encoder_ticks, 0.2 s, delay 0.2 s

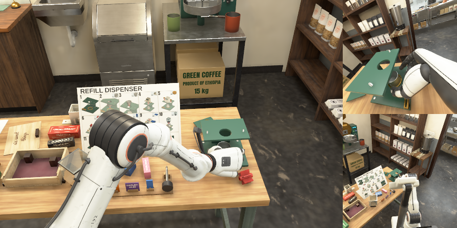R joints -1 40 104 26 -29 61, 841 32 55, 63 47 -62, 58 -81 -2, 49, tips 21 18 177, 21 115 178, 9 62 105, -14 57 94, -31 55 85. Torso joints 531. Base. Camera 22 -391 940, 61 52 -61, 63 -77 -3
2033,2506,3235,2342,1716,2739,49,21,18,177,21,115,178,9,62,105,-14,57,94,-31,55,85,531,0,0,2048

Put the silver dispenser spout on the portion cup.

2092,2398,3360,2224,1715,2800,50,21,17,177,21,115,178,9,62,105,-14,57,94,-30,55,85,531,0,0,2048
